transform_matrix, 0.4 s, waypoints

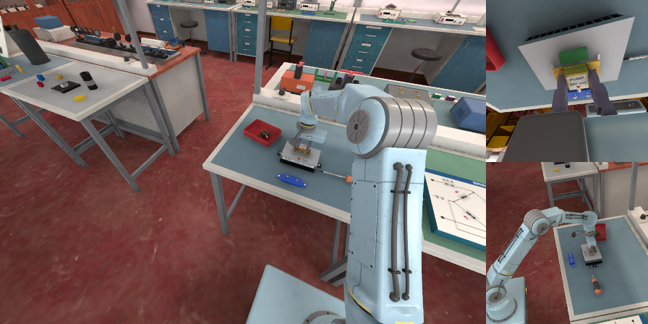R 610 242 80, 0 1 -100, 0 -100 -1, 28. Camera 12 218 599, 60 28 -75, 42 -91 0
matrix: 1.000 -0.003 0.001 0.610 -0.003 -1.000 0.008 0.242 0.000 -0.008 -1.000 0.080; gripper: 0.028

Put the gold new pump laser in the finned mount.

matrix: 1.000 -0.005 0.001 0.610 -0.005 -1.000 -0.011 0.241 0.001 0.011 -1.000 0.077; gripper: 0.022
